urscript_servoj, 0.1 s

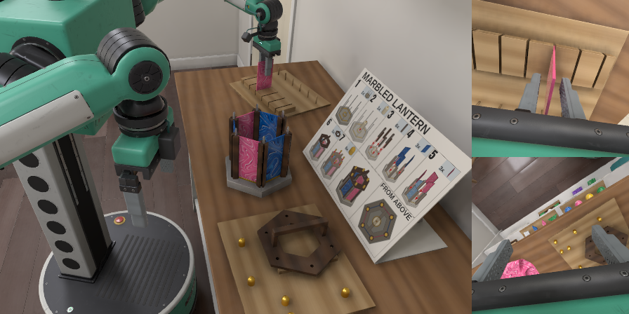R joints 153 80 -130 123 -70 104 -138, 400 -416 323, 0 0 -100, 0 100 0, 110. L joints 99 81 -109 113 -93 80 -109, 471 464 103, 0 0 -100, -62 79 0, 27. Torso joints 610. Base. Camera 599 -825 740, -14 77 -63, 98 18 1
servoj([2.6690, 1.4032, -2.2661, 2.1530, -1.2189, 1.8102, -2.4100]) # right
rq_move(0) # right
servoj([1.7353, 1.4151, -1.9087, 1.9808, -1.6193, 1.4002, -1.9106]) # left
rq_move(192) # left
set_torso([0.610])
set_base([0.000, 0.000, 0.0000])

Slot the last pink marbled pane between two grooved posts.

servoj([1.7351, 1.4142, -1.9085, 1.9798, -1.6180, 1.4015, -1.9108]) # left
rq_move(254) # left
set_base([0.000, 0.000, 0.0003])
